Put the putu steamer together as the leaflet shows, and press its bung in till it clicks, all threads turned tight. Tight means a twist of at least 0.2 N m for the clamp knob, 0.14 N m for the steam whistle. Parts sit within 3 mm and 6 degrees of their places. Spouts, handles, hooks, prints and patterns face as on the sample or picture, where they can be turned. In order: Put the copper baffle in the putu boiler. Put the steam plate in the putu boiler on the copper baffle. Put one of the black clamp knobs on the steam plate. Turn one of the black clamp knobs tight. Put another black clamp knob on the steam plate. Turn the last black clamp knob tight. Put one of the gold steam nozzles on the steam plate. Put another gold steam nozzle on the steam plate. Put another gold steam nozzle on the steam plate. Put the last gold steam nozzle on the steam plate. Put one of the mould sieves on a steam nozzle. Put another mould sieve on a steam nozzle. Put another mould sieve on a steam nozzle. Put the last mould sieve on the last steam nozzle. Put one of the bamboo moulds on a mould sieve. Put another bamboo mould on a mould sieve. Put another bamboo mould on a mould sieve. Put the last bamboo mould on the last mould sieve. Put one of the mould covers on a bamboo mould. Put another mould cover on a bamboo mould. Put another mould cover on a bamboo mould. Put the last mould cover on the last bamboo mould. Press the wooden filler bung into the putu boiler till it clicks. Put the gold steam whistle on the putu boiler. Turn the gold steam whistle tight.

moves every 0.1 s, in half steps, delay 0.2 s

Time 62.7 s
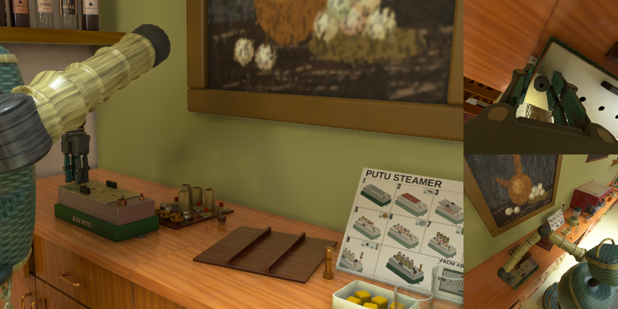C510 R367599673500600500590500457037e445491595

R500500500500396500500
R500500500500396500500e518534501
R500500500502396501500e518536501
R500500500502396501500
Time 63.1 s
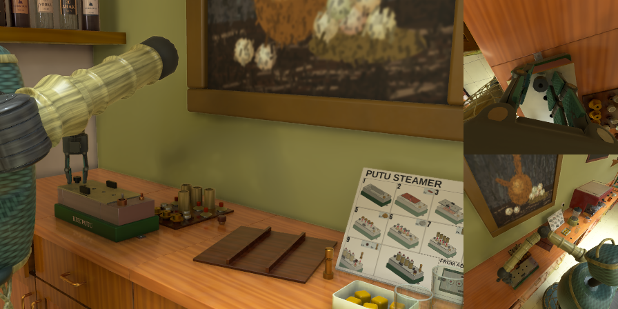C510 R367598673500600500597500525037e449498596

R501500498500396500500e515530500
R498500499500394500500
R500502500500394500500e510528501
R500500500500396500500
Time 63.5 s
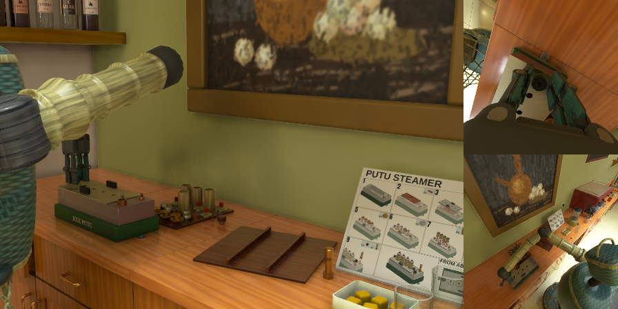C510 R368598673500600500551500586037e453505596

R500500500502396501500e511524499
R500498500502396501500e511524499
R499500498500396500500e508526500
R500500500500398500500
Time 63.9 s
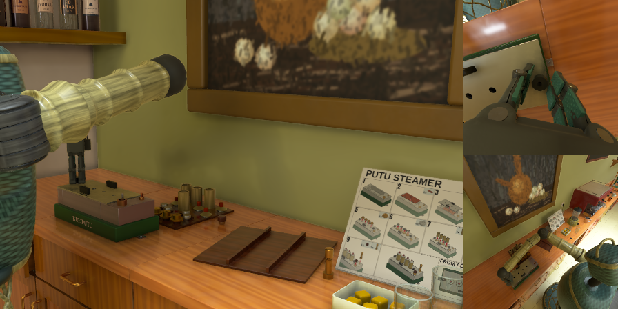C510 R367598673500600500464500593037e455511596

R500502500500400500500e507516498
R500500500500400500500e504520501
R500500500500400500500
R500498500501400502500e507512498
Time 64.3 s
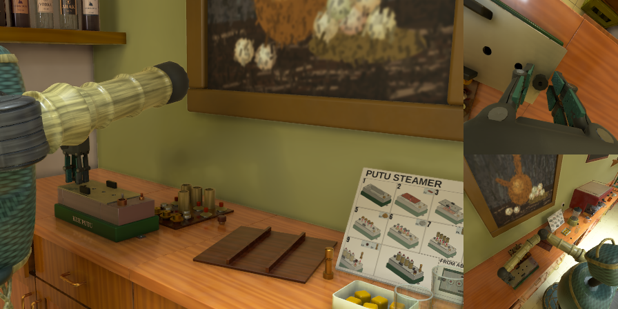C510 R367599673500600500413500550037e456515596

R498500499501402502500e506522500
R500500500500414500500
R500500500500434500481e499510502
R498500499500474500500
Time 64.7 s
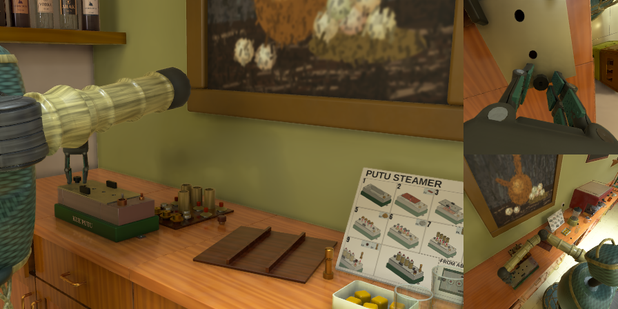C510 R367599673500600500405500468037e458519596

R500500500500522500500
R500500500500562500500e501492498
R499500502501588498500e496488501
R499500502500600500500e496486501
